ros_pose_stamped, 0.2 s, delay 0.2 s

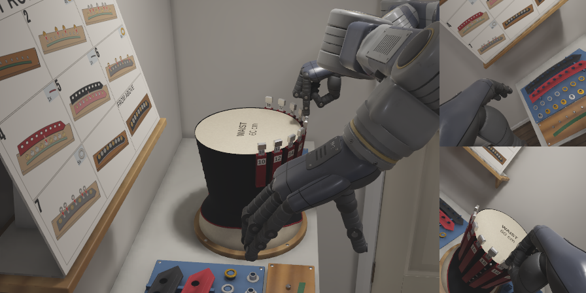R 419 -156 283, 30 4 -95, 95 12 30, 0, tips 21 44 80, 18 47 124, 6 44 74, -10 40 66, -22 39 60. L 428 393 363, 0 0 -100, -100 0 0, 96, tips 15 12 123, 21 -106 124, 4 -106 125, -13 -107 122, -28 -104 102. Base. Camera 445 861 728, 14 -87 -46, -99 -14 -5
right_pose: {position: {x: 0.4187, y: -0.1561, z: 0.2826}, orientation: {x: 0.652, y: 0.743, z: 0.116, w: 0.099}}
right_gripper: {position: 0.0000}
right_thumb: {thumb_x: 0.0213, thumb_y: 0.0444, thumb_z: 0.0803}
right_index: {index_x: 0.0175, index_y: 0.0468, index_z: 0.1242}
right_middle: {middle_x: 0.0060, middle_y: 0.0437, middle_z: 0.0741}
right_ring: {ring_x: -0.0098, ring_y: 0.0404, ring_z: 0.0660}
right_little: {little_x: -0.0221, little_y: 0.0387, little_z: 0.0597}
left_pose: {position: {x: 0.4282, y: 0.3933, z: 0.3629}, orientation: {x: 0.707, y: -0.707, z: 0.000, w: 0.000}}
left_gripper: {position: 0.0960}
left_thumb: {thumb_x: 0.0150, thumb_y: 0.0120, thumb_z: 0.1231}
left_index: {index_x: 0.0211, index_y: -0.1057, index_z: 0.1242}
left_middle: {middle_x: 0.0040, middle_y: -0.1062, middle_z: 0.1253}
left_ring: {ring_x: -0.0126, ring_y: -0.1069, ring_z: 0.1215}
left_little: {little_x: -0.0282, little_y: -0.1044, little_z: 0.1022}
base: {forward: 0.0000, left: 0.0000, turn_left: 0.000}

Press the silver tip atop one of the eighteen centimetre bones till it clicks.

right_pose: {position: {x: 0.4165, y: -0.1561, z: 0.2890}, orientation: {x: 0.656, y: 0.742, z: 0.105, w: 0.091}}
right_thumb: {thumb_x: 0.0213, thumb_y: 0.0445, thumb_z: 0.0804}
right_index: {index_x: 0.0174, index_y: 0.0476, index_z: 0.1248}
right_middle: {middle_x: 0.0060, middle_y: 0.0437, middle_z: 0.0740}
right_ring: {ring_x: -0.0094, ring_y: 0.0397, ring_z: 0.0668}
right_little: {little_x: -0.0226, little_y: 0.0390, little_z: 0.0605}
left_pose: {position: {x: 0.4308, y: 0.3929, z: 0.3623}, orientation: {x: 0.707, y: -0.707, z: -0.002, w: 0.001}}
